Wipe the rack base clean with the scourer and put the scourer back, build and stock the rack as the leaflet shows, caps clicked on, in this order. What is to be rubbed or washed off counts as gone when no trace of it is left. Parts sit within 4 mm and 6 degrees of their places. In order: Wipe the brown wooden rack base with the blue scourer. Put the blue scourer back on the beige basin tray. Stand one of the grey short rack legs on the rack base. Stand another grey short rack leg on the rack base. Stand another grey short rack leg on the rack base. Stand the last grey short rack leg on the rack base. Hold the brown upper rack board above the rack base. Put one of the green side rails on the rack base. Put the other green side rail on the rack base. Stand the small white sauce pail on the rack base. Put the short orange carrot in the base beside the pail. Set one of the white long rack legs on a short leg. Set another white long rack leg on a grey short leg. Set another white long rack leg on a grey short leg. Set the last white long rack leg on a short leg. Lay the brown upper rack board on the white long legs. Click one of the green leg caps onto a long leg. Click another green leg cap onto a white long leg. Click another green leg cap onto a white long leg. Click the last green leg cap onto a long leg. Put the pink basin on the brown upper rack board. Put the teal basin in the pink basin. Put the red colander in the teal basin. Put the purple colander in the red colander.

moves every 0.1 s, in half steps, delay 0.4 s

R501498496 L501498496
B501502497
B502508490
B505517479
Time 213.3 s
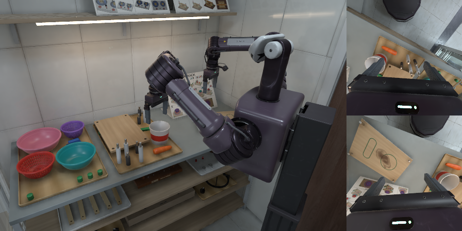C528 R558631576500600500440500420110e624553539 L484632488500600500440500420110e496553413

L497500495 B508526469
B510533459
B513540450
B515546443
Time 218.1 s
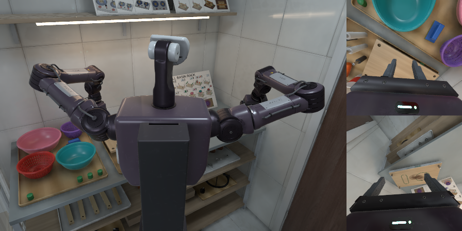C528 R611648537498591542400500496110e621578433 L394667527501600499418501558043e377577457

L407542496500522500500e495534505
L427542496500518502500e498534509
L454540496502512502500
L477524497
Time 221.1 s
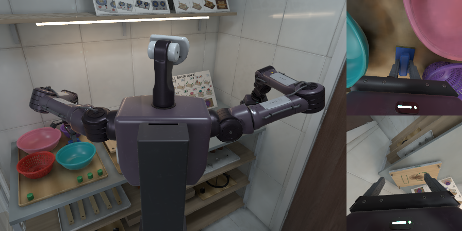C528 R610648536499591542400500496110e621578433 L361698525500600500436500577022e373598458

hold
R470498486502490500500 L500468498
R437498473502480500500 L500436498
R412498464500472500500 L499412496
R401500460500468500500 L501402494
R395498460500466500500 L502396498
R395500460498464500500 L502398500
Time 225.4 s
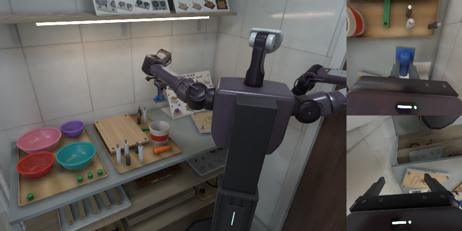C528 R665648548481591538410500456110e711572454 L486661610500600500459500591021e480582537

hold
hold
hold
hold
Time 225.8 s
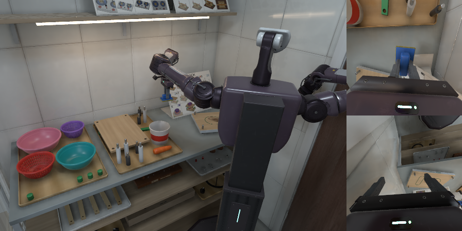C528 R670648548482591538410500457110e714572454 L492661612500600500460500592021e483582539

hold
hold
hold
hold
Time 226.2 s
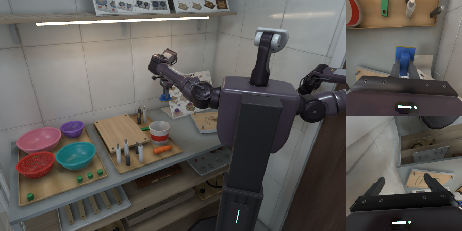C528 R669648548482591538410500457110e713571454 L491661612500600500460500592021e484582540

L503478497e509486504
L512462497e515472503
L534478499500496500500e518478508
L559504499500494500500
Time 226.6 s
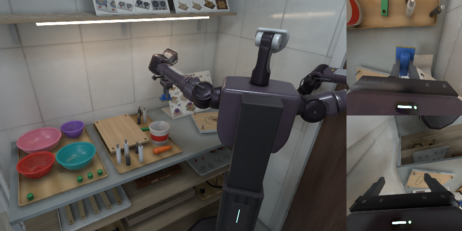C528 R669648548482591538410500457110e713571454 L491661612500600500460500592021e484582540

L582522500500492500500
L595530502500490500500
L598532501500490500500
L600530500502490500500
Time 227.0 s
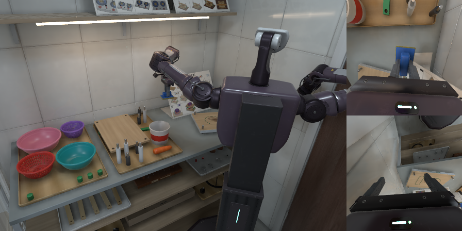C528 R669648548482591538410500457110e713571454 L496657612500600500458500591021e486579540

L600530498502490500500e544502533
L600532498500490500500
L598532501500490498500
L599532503500490498500
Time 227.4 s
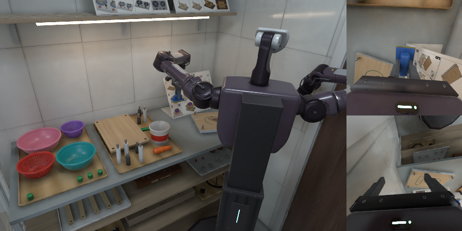C528 R670648548482591538410500457110e713571454 L517664614500600500452500587021e492581546

L597532501500490500500
L597532501502490500500
L597534501502492500500e572518531
L594538500500492500500e578522528
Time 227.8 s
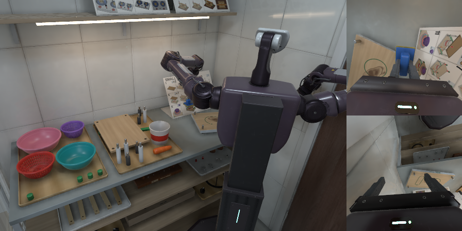C528 R670648548482591538410500457110e713572454 L539672614500600500445500583021e503583554

L588542499500492500500e577528524
L576544500502492498500e567530518
L545542500502494498500e543530511
L516538499
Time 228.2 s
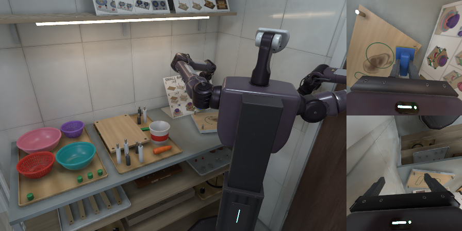C528 R670648548482591538410500457110e713571454 L561679615499600500439500579021e518587561

L502522500
hold
hold
hold
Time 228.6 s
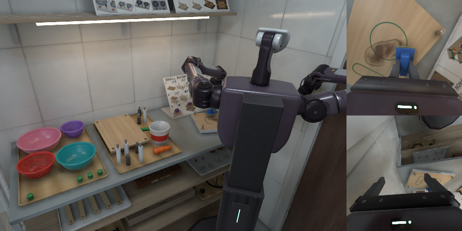C528 R670648548482591538410500457110e713572454 L575689616500600500435500576021e528593564

hold
hold
L496498499
hold
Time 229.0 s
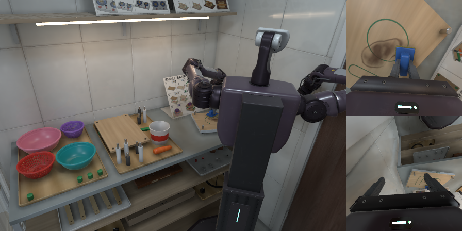C528 R670648548482591538410500457110e713572454 L575691616500600500435500576021e528593564

L495498497
hold
L498498498
hold
L509502486
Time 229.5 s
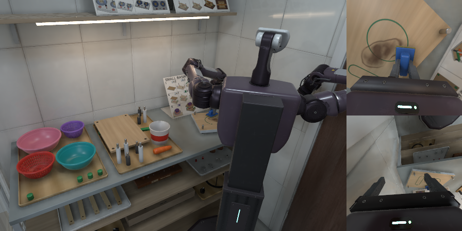C528 R670648548482591538410500457110e713571454 L574691616500600500435500576021e528593564

L527504463
L543504445
L554504437
L557504432
L559506432
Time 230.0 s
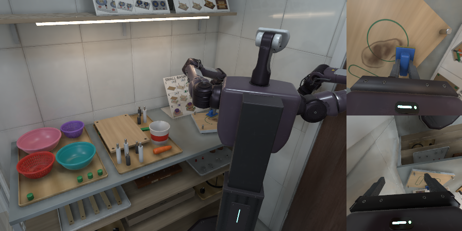C528 R670648548482591538410500457110e713571454 L576692614500600500435500576021e528594564

L553508433
L541508434
L513508446
L477508468
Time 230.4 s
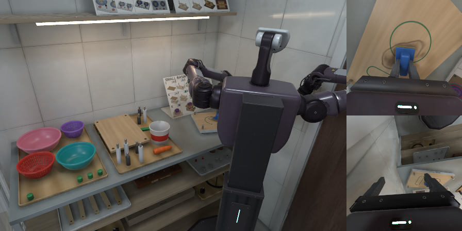C528 R670648548482591538410500457110e713571454 L588692601500600500435500576021e530594564

L451508501
L438510536
L433510560
L433510568
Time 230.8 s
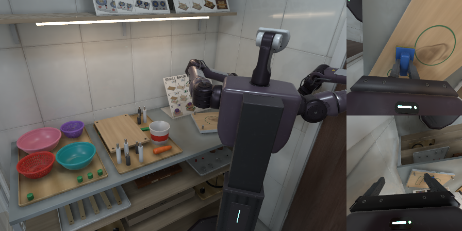C528 R670648548482591538410500457110e713571454 L595692589500600500435500576021e529595564

L435510570
L435510570
L446508563
L469510554
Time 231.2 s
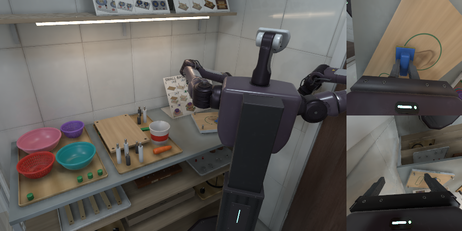C528 R670648548482591538410500457110e713571454 L583692597500600500435500576021e523595563

L503510530
L534510497
L554510468
L559508444
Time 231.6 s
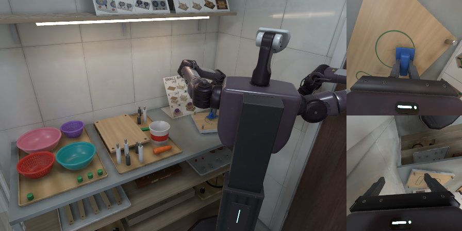C528 R670648548482591538410500457110e713571454 L572692611500600500435500576021e523596563

L561508431
L558508430
L554508429
L548510430
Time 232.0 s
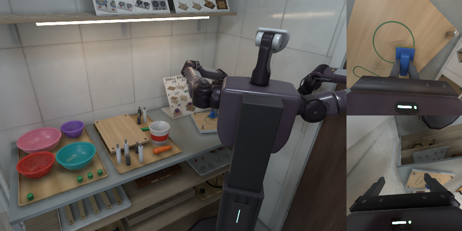C528 R670648548482591538410500457110e713571454 L580692610500600500435500576021e528596564

L524510441
L491510457
L459510489
L440510525
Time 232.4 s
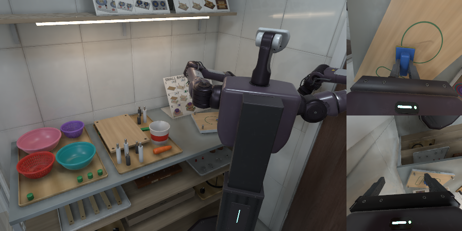C528 R670648548482591538410500457110e713571454 L593692595500600500435500576021e531598565

L432510554
L433510566
L435510568
L435510568
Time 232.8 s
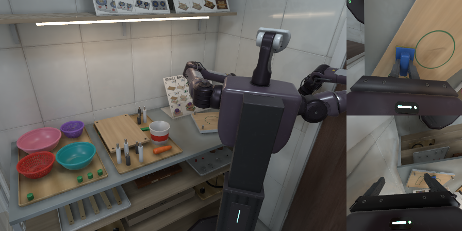C528 R670648548482591538410500457110e713571454 L591692589500600500435500576021e525598564

L438508563
L445508555
L459508538
L477508517
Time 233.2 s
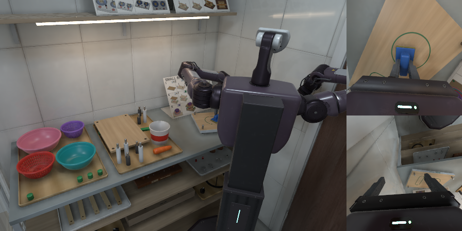C528 R670648548482591538410500457110e713571454 L578692603500600500435500576021e521598563

hold
hold
hold
R494508489500490500500 L494480499
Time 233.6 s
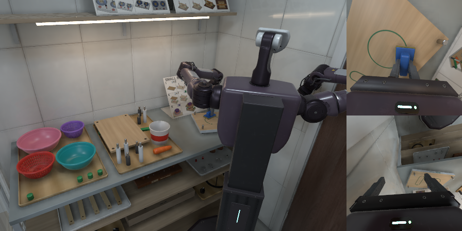C528 R670648548482591538410500457110e713571454 L569692613500600500435500576021e520598563

R489516480500480500500 L494454499e502468498
R487522470500472500500 L498438498e505454497
R487526462500468500500 L499444496e507460496
R485528460500466500500 L499466496e506482499
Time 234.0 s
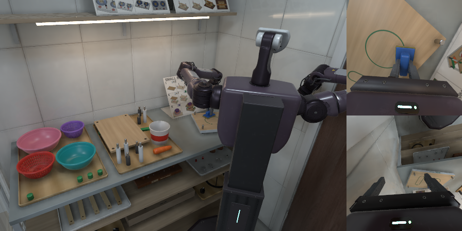C528 R670649547481591537411500454110e714572454 L568691613500600500435500576021e519597563

R486530462500464500500
R486530464500464500500
R486528462500466500500
R485528460500466500500
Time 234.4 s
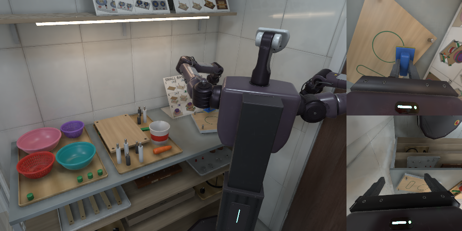C528 R667654540472591532424500435110e716580450 L569680613500600500435500576021e519589562

R487528460500466500500
R490522465500472498500
R492516475500480498500
R495508485500490500500
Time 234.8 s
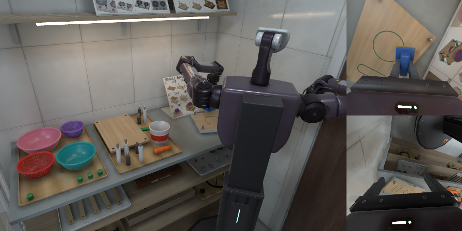C528 R664661533465591523445500417110e717586448 L568680614500600500435500576021e519589562

hold
hold
B499501501
B495507507
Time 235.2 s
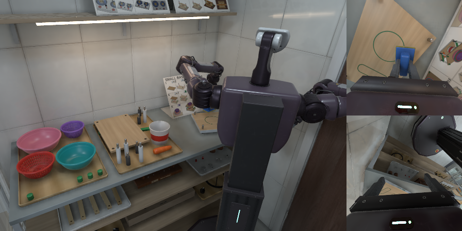C528 R662665528462591518459500409110e718586448 L568680614500600500435500576021e519589562

B488517517
B479528529
R488494492 B471538540
B466544546
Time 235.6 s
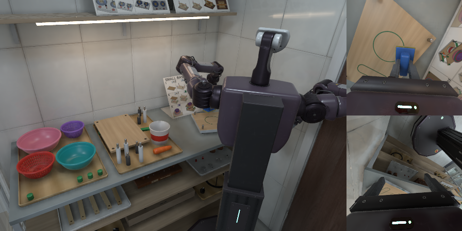C528 R661665529461591517460500409110e716587448 L567680613500600500434500575021e517589561

B465546548
B466544547
B470539542
B475532534
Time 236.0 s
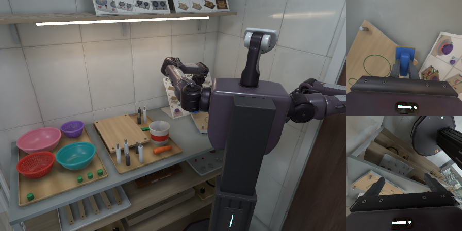C528 R634665528460591513470500405110e699586455 L531680602500600500426500568021e487589544

B484522523
B493510511
hold
hold
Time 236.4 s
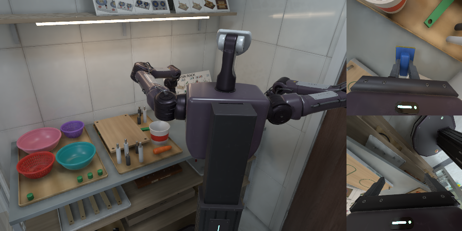C528 R604665524459591508483500402110e679586460 L492680584501600500418500558021e458590522

hold
hold
hold
hold
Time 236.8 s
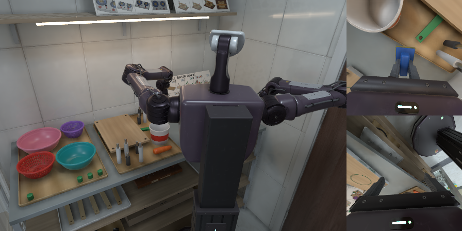C528 R602666524458591507484500401110e676587461 L488680582500600500417500556021e455590519

hold
hold
hold
L497470497e505474497
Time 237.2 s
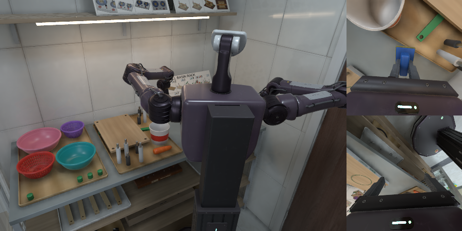C528 R601665524459591507484500401110e676587461 L488680581500600500417500556021e454589518

L490444494e502460491
L470452484500502500500e484470483
L443478472500504500500
L418496463500506500500
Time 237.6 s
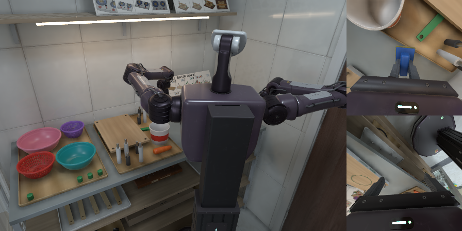C528 R601665524458591507484500401110e676587461 L488678581500600500417500556021e454587518

L403506458500506500500
L398510455500506500500
L398510455500506500500e448504450
L400508454500506500500
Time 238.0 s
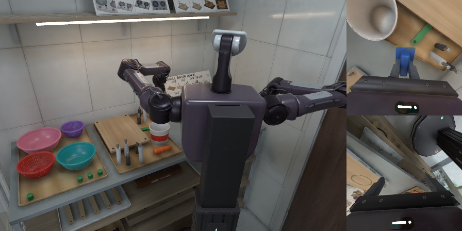C528 R601665524458591507484500401110e676586461 L477671576500600500419500558021e445583511

L402508456500506500500
L402508456498506500500
L400510456498506500500
L400510454500506502500
